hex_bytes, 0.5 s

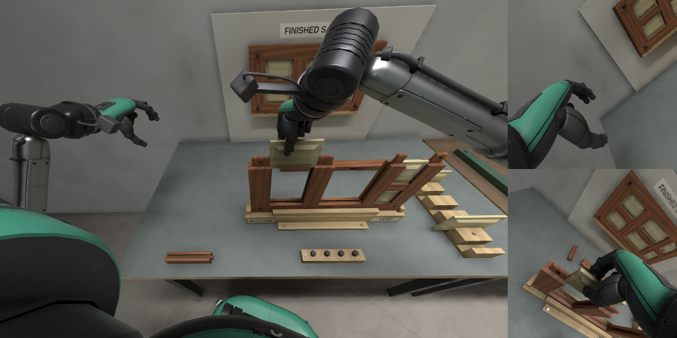R 68 247 301, 2 100 -2, -8 2 100, 12, tips 17 36 124, 22 63 125, 4 62 123, -10 40 66, -22 39 60. L -312 264 417, 7 90 42, -16 43 -89, 69, tips 15 -5 124, 24 -89 125, 6 -89 125, -10 -40 66, -22 -39 60. Base. Head 18 41. Camera 1325, -2 72 69, 100 3 0

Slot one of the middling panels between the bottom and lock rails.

814811B20800800800FFF80080080080080080080080080080080080080080080080080080080080080045F800800800800800800800800800800800800800800800800800800800800
